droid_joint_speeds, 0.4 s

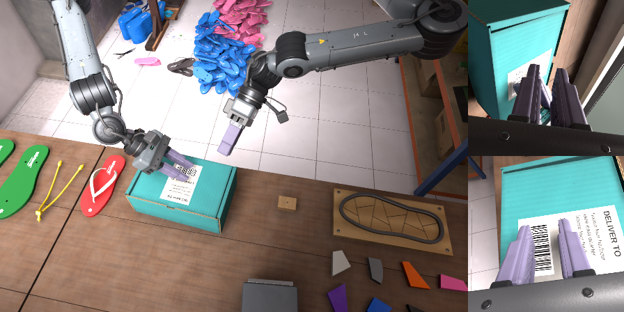R joints 80 19 -102 65 -36 35 -127, 583 37 118, -9 76 -64, 100 9 -4, 28. L joints 81 52 -100 126 -35 -52 43, 529 131 183, 75 -22 -62, 64 3 77, 16. Torso joints 404. Base. Camera 940 298 804, -53 -19 -83, -33 94 0

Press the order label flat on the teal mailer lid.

[0.03, 0.05, 0.01, 0.05, -0.01, 0.01, 0.00, 0.70, 0.04, 0.03, 0.04, 0.02, -0.09, 0.04, 0.06, 0.83, 0.001, 0.000, 0.000, 0.000]
